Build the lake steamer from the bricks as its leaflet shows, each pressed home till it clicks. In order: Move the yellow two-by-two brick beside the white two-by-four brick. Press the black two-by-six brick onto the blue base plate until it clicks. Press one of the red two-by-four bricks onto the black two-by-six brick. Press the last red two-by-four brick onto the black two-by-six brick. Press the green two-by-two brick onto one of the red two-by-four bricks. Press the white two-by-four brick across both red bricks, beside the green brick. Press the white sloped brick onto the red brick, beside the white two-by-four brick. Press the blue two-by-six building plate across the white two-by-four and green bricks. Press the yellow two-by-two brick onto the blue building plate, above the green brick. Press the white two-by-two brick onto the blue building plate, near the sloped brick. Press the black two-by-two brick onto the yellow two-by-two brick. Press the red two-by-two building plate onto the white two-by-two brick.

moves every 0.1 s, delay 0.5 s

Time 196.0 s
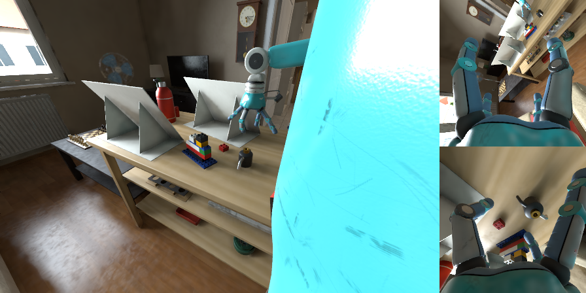C531 R528552378499600499435499424070t500453623i596500609m500537618r404500609e590486346 L385483204536526590587526458126t500573623i573500623m500427623r427500623e414515130 E440530

R555505510501496499500t500498501i501500500m500499500
R553511510501496499500t500499500
R545520508500497499500t500500497
R532532506500497499500t500506497i499500501m500494497r501500501
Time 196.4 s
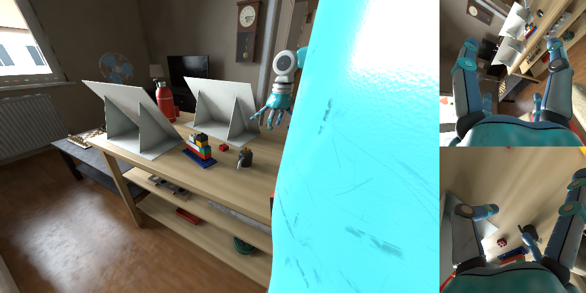C531 R552554383499600499439499421053t500464617i596500609m500531612r404500609e602483336 L385483204536526590587526458126t500573623i573500623m500427623r427500623e414515130 E440530

R518536503t500501499i501500499m500501500r500500499
R507531501t500500499
R501519500i501500499
R500508499i501500499
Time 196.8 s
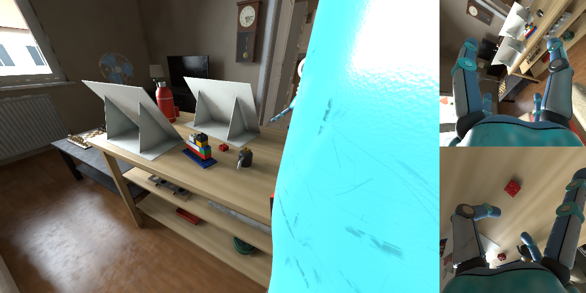C531 R578560388499600499443499418048t500468614i596500609m500529611r404500609e610486327 L385483204536526590587526458126t500573623i573500623m500427623r427500623e414515130 E440530

Rr498500498
R500499500r498500498
Rr498500498
R499503500500499500500r498500498
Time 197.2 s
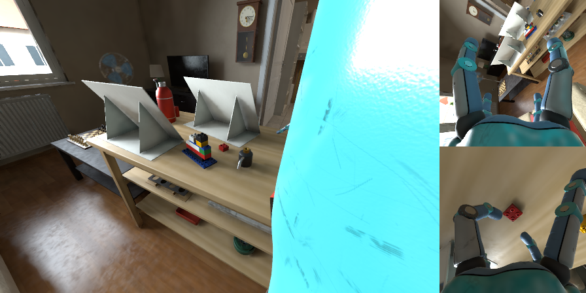C531 R582572389500600499445499416046t500470612i595500609m500529611r406500611e608492326 L385483204536526590587526458126t500573623i573500623m500427623r427500623e414515130 E440530

R498511500500498500500r496500496
R498517500500498500500
R499518500
R499516500
R500512500
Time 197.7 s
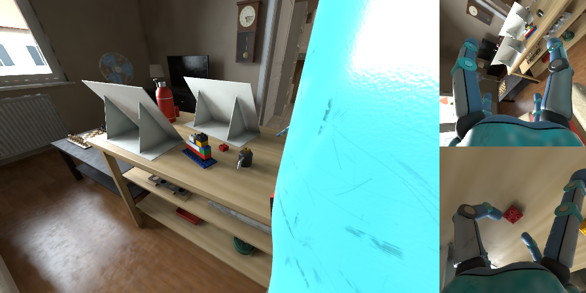C531 R582574389500600500445500416047t500469611i595500610m500530611r408500612e608493327 L385483204536526590587526458126t500573623i573500623m500427623r427500623e414515130 E440530

R500507500
hold
Rr496500496
R501500500500499500500r495500496
